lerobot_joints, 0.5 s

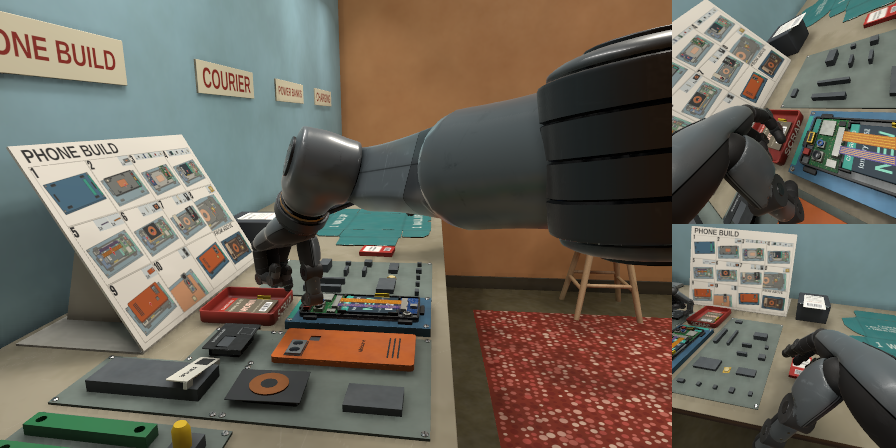R joints 131 137 -142 117 -69 43 -172, 455 -327 910, 4 52 -85, 100 -8 0, 96, tips 17 -13 122, 29 106 123, 6 107 125, -18 107 121. L joints 73 57 -75 105 68 -47 33, 629 46 846, -1 -4 -100, -79 62 -2, 32, tips 17 -13 110, 27 -79 111, 6 -44 75, -13 -40 66. Torso joints 522. Base. Camera 404 633 1083, 26 -94 -21, -97 -26 -3
{"right_j1.pos": 130.8, "right_j2.pos": 137.0, "right_j3.pos": -142.1, "right_j4.pos": 117.0, "right_j5.pos": -69.5, "right_j6.pos": 42.7, "right_j7.pos": -172.4, "right_grip.pos": 100, "right_thumb_x.pos": 16.9, "right_thumb_y.pos": -12.7, "right_thumb_z.pos": 121.9, "right_index_x.pos": 29.1, "right_index_y.pos": 106.0, "right_index_z.pos": 123.5, "right_middle_x.pos": 5.6, "right_middle_y.pos": 107.0, "right_middle_z.pos": 124.6, "right_ring_x.pos": -18.0, "right_ring_y.pos": 106.8, "right_ring_z.pos": 121.1, "left_j1.pos": 73.0, "left_j2.pos": 56.7, "left_j3.pos": -74.6, "left_j4.pos": 104.6, "left_j5.pos": 68.1, "left_j6.pos": -47.4, "left_j7.pos": 33.3, "left_grip.pos": 33, "left_thumb_x.pos": 17.1, "left_thumb_y.pos": -13.4, "left_thumb_z.pos": 109.5, "left_index_x.pos": 26.9, "left_index_y.pos": -79.2, "left_index_z.pos": 111.1, "left_middle_x.pos": 5.6, "left_middle_y.pos": -44.0, "left_middle_z.pos": 74.6, "left_ring_x.pos": -13.1, "left_ring_y.pos": -40.3, "left_ring_z.pos": 66.2, "t1.pos": 522.3, "forward.pos": 0.0, "left.pos": 0.0, "turn_left.pos": 0.0}

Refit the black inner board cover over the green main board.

{"right_j1.pos": 130.8, "right_j2.pos": 137.0, "right_j3.pos": -142.0, "right_j4.pos": 117.0, "right_j5.pos": -69.5, "right_j6.pos": 42.7, "right_j7.pos": -172.4, "right_grip.pos": 100, "right_thumb_x.pos": 16.8, "right_thumb_y.pos": -12.7, "right_thumb_z.pos": 121.9, "right_index_x.pos": 29.1, "right_index_y.pos": 105.9, "right_index_z.pos": 123.5, "right_middle_x.pos": 5.6, "right_middle_y.pos": 107.0, "right_middle_z.pos": 124.6, "right_ring_x.pos": -18.0, "right_ring_y.pos": 106.8, "right_ring_z.pos": 121.1, "left_j1.pos": 71.5, "left_j2.pos": 56.4, "left_j3.pos": -74.3, "left_j4.pos": 103.8, "left_j5.pos": 55.8, "left_j6.pos": -55.4, "left_j7.pos": 56.8, "left_grip.pos": 33, "left_thumb_x.pos": 17.2, "left_thumb_y.pos": -13.3, "left_thumb_z.pos": 109.6, "left_index_x.pos": 26.6, "left_index_y.pos": -79.4, "left_index_z.pos": 111.1, "left_middle_x.pos": 5.6, "left_middle_y.pos": -44.2, "left_middle_z.pos": 74.1, "left_ring_x.pos": -13.3, "left_ring_y.pos": -40.1, "left_ring_z.pos": 66.0, "t1.pos": 522.2, "forward.pos": 0.0, "left.pos": 0.0, "turn_left.pos": 0.0}
